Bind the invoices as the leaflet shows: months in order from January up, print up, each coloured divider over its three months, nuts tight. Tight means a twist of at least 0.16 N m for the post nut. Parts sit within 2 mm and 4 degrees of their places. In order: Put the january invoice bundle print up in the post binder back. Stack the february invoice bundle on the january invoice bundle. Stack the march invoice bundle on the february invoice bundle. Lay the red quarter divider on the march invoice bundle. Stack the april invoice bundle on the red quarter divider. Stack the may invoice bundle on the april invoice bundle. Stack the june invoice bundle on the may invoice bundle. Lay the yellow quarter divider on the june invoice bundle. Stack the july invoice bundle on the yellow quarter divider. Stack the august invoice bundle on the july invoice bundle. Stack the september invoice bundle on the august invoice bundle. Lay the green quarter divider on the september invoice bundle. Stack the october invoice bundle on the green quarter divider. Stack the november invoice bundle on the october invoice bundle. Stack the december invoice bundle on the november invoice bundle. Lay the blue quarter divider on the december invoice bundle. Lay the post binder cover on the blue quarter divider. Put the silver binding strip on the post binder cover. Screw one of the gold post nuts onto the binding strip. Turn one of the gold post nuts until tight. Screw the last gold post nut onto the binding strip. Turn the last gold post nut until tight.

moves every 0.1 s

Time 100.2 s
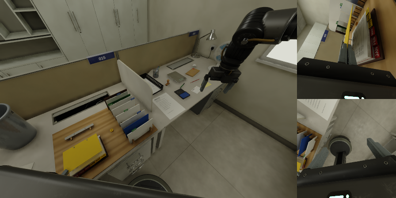C547 R588590348500600500599500487110e613507293 L388669273536506593507599491001e364601204

L500500500
hold
L500502499
L500511500
L500519500
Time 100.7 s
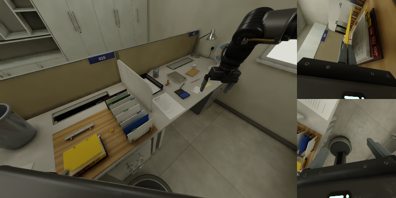C547 R588590348500600500599500487110e613507293 L388671273536506593507599491001e366603203

L501520500
L500516500499500499500
L500509500
hold
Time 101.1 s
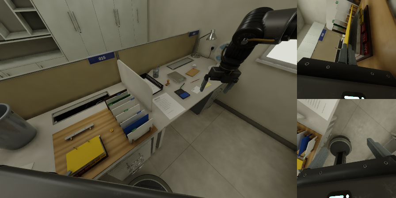C547 R588590348500600500599500487110e613507293 L388678273536506593508599490001e371610203

L500500500499500500500
hold
hold
L500500500500500500515
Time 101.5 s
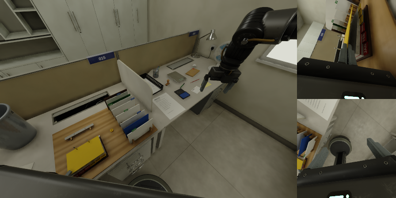C547 R588590348500600500599500487110e613507293 L388678273536507593508599489001e370609203

hold
hold
hold
L500500498
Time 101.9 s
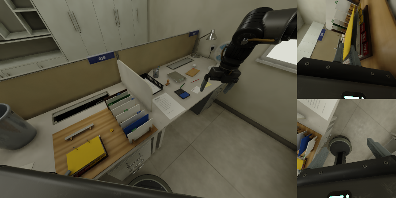C547 R588590348500600500599500487110e613507293 L388678273536507593508599489016e370609203

L496500489
L493498480
L492492478497500498500
L492485482494500495500
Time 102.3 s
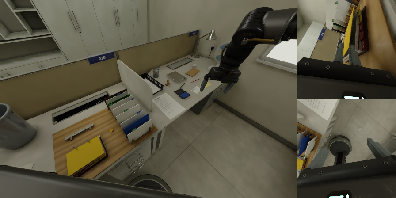C547 R588590348500600500599500487110e613507293 L385677266536508593509599488016e371607199

L495477496490500492500
L500472512487500490497
L504471525485500489500
L507473534485500488500
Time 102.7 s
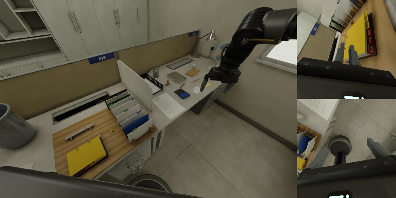C547 R588590348500600500599500487110e613507293 L385665270538520590523593470013e355588207

L508476540486500489500e469465557
L509478544487501489500e474470568
L509482547487501490500e482473567
L509484549488500491500e489474558
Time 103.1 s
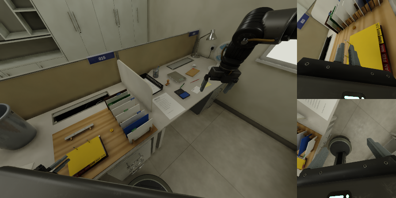C547 R588590348500600500599500487110e613507293 L388657286542530585535581454013e344574234

L510486550488500491500
L511488549489500491500
L511489549489500492500
L511491549489500492500
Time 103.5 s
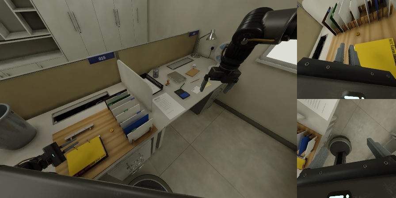C547 R588590348500600500599500487110e613507293 L393651310547540579547565439013e343564251

L512492550489501492500
L513494550489501492500
L513495550489500492500
L513496550488500492500
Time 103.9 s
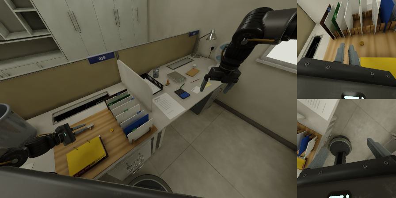C547 R588590348500600500599500487110e613507293 L399649332553546572553548430013e343563255

L514497549488500492500
L515499548488500492500
L516502547487500491500
L518503547486501490500
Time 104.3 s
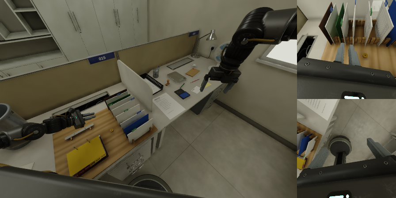C547 R588590348500600500599500487110e613507293 L406648354559550563559527424013e347581258

L521505544485501490500
L522507539485500490500
L524511532489500493500
L524514525494500496500
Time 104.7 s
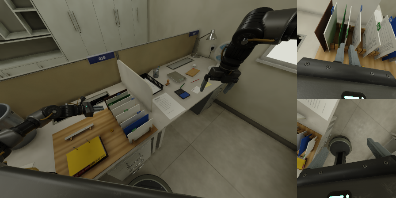C547 R588590348500600500599500487110e613507292 L415652370567553552560503420013e358596274

L522515519
L519515514499500500500
L516512511
L512510509
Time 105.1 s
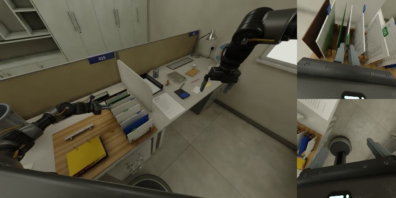C547 R588590348500600500599500487110e613507293 L424658378568553551560500420013e367602283

L506505506
hold
hold
L500500499
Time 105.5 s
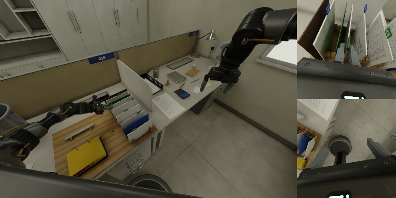C547 R588590348500600500599500487110e613507293 L425659379568553551560500420013e368604284

L500500499500500500487
hold
hold
L500500500
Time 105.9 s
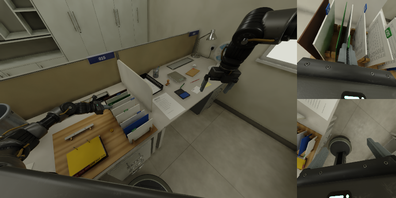C547 R588590348500600500599500487110e613507293 L425659379568553551560500420004e368604284

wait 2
L499499499
L493492495
L486483490
L480475484
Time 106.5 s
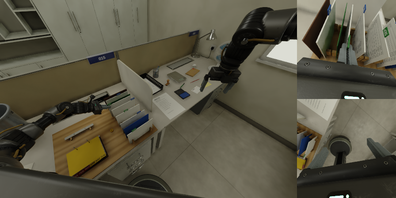C547 R588590348500600500599500487110e613507292 L422656377567554551560500420004e365601281

L474470480
L469468476
L466469473
L463473471
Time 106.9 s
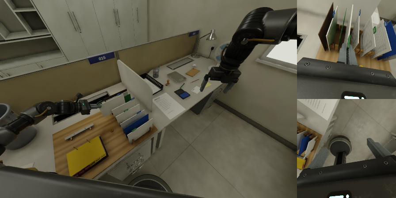C547 R588590348500600500599500487110e613507293 L409643367567553551560500420004e354589271

L460477470
L458483469
L459489468e484442480
L459493468501500500500
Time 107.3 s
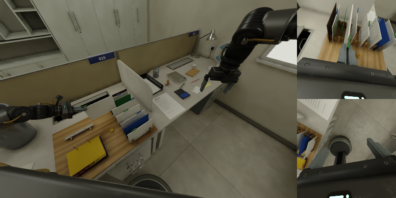C547 R588590348500600500599500487110e614507293 L391636354568553551560500420004e345568260

L461496468502500501500
L473499469507500505500e502450509
L485498471513500510500
L491498468515500511500
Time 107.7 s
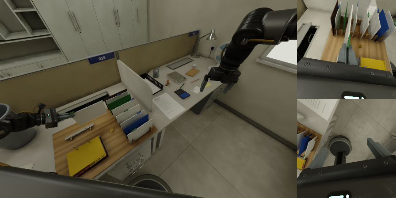C547 R588591348500600500599500487110e614507293 L379634340563553556560513421004e344545262

L494500465515500511500
L497502464516500511500
L500503463516500511500
L501505462516500511500
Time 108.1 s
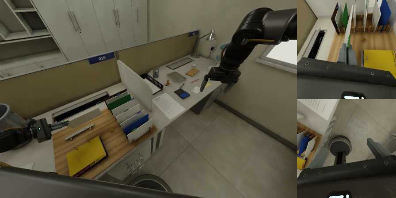C547 R588590348500600500599500487110e613507293 L377635325554549568555541427004e345540262

L503507462515501511500
L505511461515501511500
L506513461516500511500
L507514461516500511500
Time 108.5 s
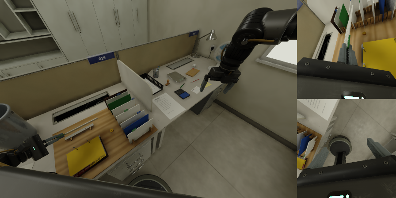C547 R588591348500600500599500487110e613507293 L379638310548542577547562437004e343550257

L508515462515500511500
L507513470512500509500
L505510478509500506500
L505508483508500505500
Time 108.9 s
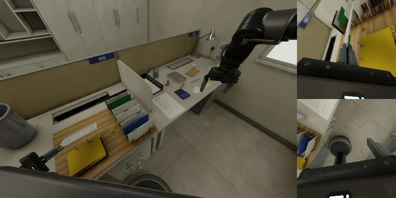C547 R588590348500600500599500487110e614507293 L381644295542532585536580452004e343564249

L506510482508501506500e502522479
L507514477510501508500e504527465
L506518470513500510500e509535453
L506521470516499511500e515539449
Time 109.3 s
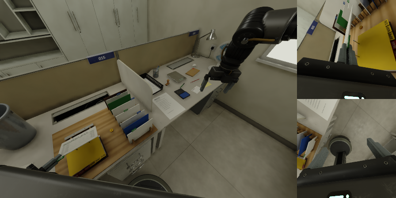C547 R588590348500600500599500487110e613507292 L384650284540523589525590465004e345576235

L507523473516499511500e521541449
L508523477515499511500e526540451
L508523481514500511500e529537455
L505517489509500507500e522525470
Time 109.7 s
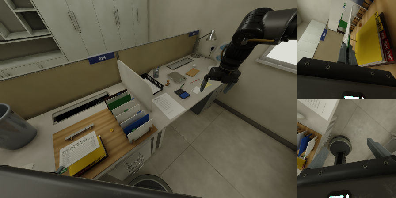C547 R588590348500600500599500487110e614507293 L387661274537508593509599488004e355594214

L502511496e512512485
L500505500
hold
hold
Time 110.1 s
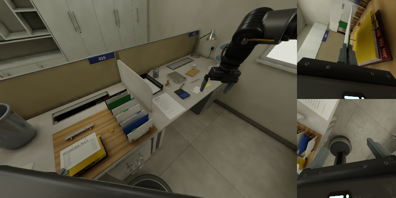C547 R588590348500600500599500487110e614507293 L387663273536507593507599490004e358597210

hold
L501503500501500500500
L501507500e507507493
L501509500501500499500e509509491
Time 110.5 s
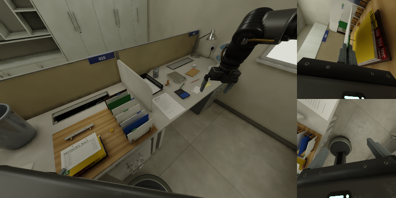C547 R588590348500600500599500487110e613507293 L387665273536506593507599490004e360598209

L500509500e509508492
L500508500e508508493
L500508500e507506494
hold
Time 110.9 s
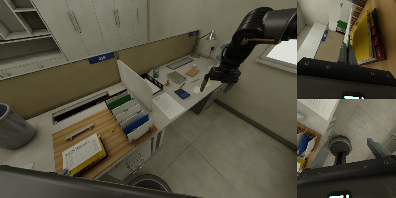C547 R588590348500600500599500487110e613507293 L388669273536506593508599491004e363601206

L500501500
hold
hold
L501510500
L501519500e518517491
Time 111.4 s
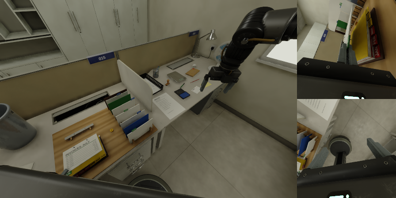C547 R588590348500600500599500487110e613507293 L388671273536506593508599491004e365603205

L500519500
L499514500499500499500
L500507500
hold
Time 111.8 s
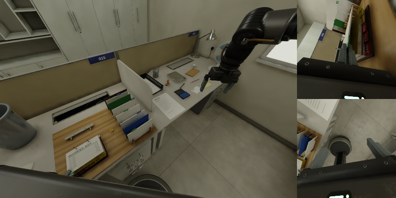C547 R588590348500600500599500487110e613507293 L387677273536506593509599490004e370609203

L500500500
L500500500500500500500
L500500500500500500512
hold
hold
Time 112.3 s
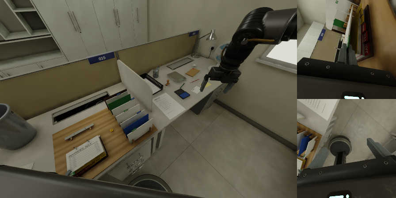C547 R588590348500600500599500487110e613507293 L387678273536507593508599489004e370609203

hold
L500500498
L496500489
L492498479499500500500
